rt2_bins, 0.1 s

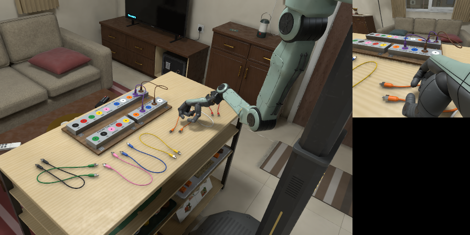R 515 -58 40, 0 56 -83, 100 6 3, 7, tips 22 38 129, 24 75 131, 8 52 89, -13 49 79. Base. Camera -179 964 931, 49 -65 -58, -76 -64 9

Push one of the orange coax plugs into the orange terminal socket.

0 126 135 124 129 129 133 240 128 128 128 128 128 128 128 128 128 128 128 128 128 128 128
